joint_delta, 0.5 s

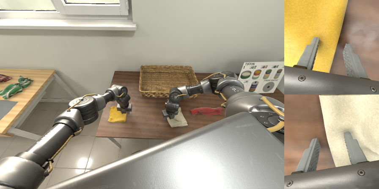R joints 58 46 -106 104 -60 -32 149, 358 -329 23, -1 -7 -100, -8 -99 7, 44. L joints 61 -12 -98 38 -68 -19 120, 513 -9 23, 2 6 -100, -35 -93 -7, 44. Torso joints 900. Base. Camera 120 -25 786, 56 -19 -81, -32 -95 0

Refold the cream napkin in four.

R494499500493508498492500 L495496497487509502491500 B500500500
